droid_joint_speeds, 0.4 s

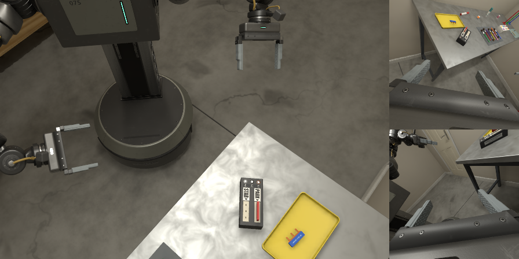R joints 77 32 -71 83 -52 44 -110, 547 -41 90, -27 91 -31, 93 17 -32, 110. L joints 51 123 -38 144 -38 -4 -37, 377 480 190, 79 -6 -61, 10 -97 23, 110. Torso joints 605. Camera 1009 271 1026, -46 0 -89, 7 100 -3

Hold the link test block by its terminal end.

[0.00, 0.00, 0.01, 0.00, -0.01, 0.00, 0.00, 0.00, -0.01, 0.01, 0.02, 0.00, 0.00, 0.01, 0.01, 0.00, -0.092]
